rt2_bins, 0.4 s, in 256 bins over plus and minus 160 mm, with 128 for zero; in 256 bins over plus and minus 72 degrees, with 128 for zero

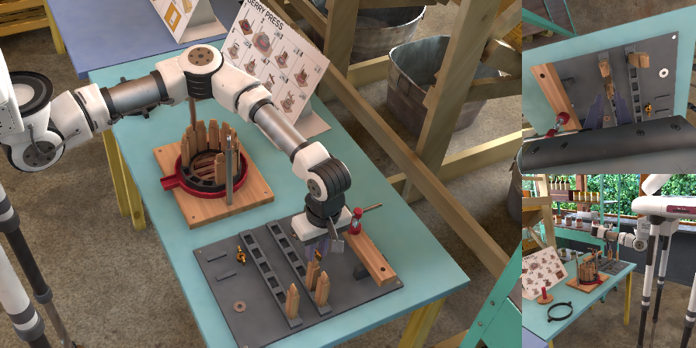R 708 -323 141, 0 0 -100, -100 -1 0, 19. Base. Camera 276 -909 1135, 31 61 -73, 91 -42 3

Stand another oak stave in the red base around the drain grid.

0 128 128 108 128 128 128 210 128 128 128
